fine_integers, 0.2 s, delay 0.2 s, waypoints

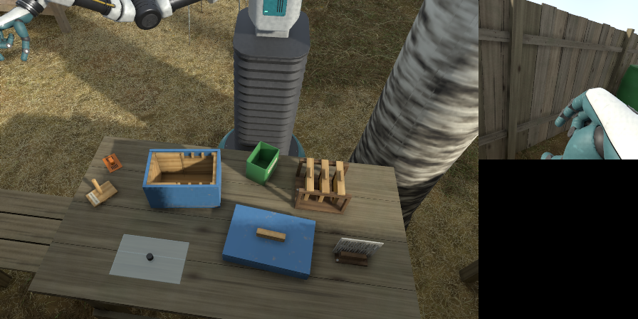R 538 -752 446, 60 6 -79, 55 -76 36, 24, tips 15 20 125, 15 74 125, 6 44 74, -10 40 66, -22 39 60. Base. Camera 1286 -31 1037, -60 -5 -80, -9 100 1
53819,-75155,44561,26410,10065,9221,2392,1518,1992,12455,1507,7397,12510,604,4372,7413,-1006,4026,6636,-2162,3903,5980,0,0,0

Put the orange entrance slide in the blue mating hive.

54534,-72074,38561,26326,10009,9190,2391,1434,1967,12420,1558,7392,12537,595,4380,7365,-1009,4029,6643,-2188,3904,5943,-36,-39,-7
